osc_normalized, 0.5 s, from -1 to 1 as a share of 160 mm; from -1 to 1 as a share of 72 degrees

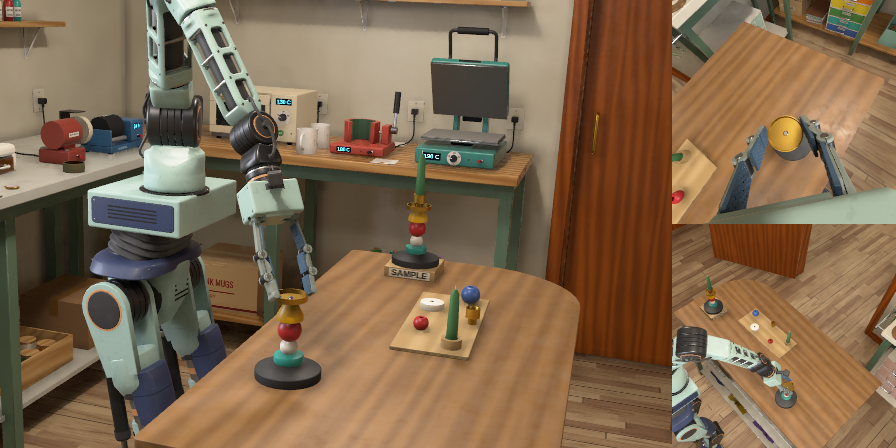R 441 -333 164, 42 -34 -84, -64 -77 -1, 57. Base. Camera 978 -1677 624, -32 92 -24, 94 33 4

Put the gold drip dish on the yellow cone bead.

[0.001, -0.001, -0.031, 0.000, 0.000, 0.000, 0.31, 0.000, 0.000, 0.000]
